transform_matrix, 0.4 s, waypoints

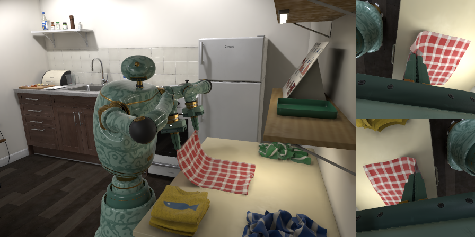R 375 -133 947, 19 0 -98, -98 -1 -19, 2. L 379 147 949, 20 0 -98, 98 0 20, 2. Base. Camera 782 -1159 1392, -35 90 -27, 93 36 -2
right matrix: 0.006 -0.982 0.191 0.375 -1.000 -0.005 0.001 -0.133 0.000 -0.191 -0.982 0.947; gripper: 0.002
left matrix: -0.004 0.980 0.201 0.379 1.000 0.005 -0.003 0.147 -0.004 0.201 -0.980 0.949; gripper: 0.002
base: 0.000 0.000 0.000

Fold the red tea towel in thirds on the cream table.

right matrix: 0.005 -0.992 0.129 0.355 -1.000 -0.006 -0.003 -0.134 0.004 -0.129 -0.992 0.925; gripper: 0.000
left matrix: -0.005 0.990 0.142 0.358 1.000 0.005 -0.003 0.147 -0.004 0.142 -0.990 0.926; gripper: 0.000
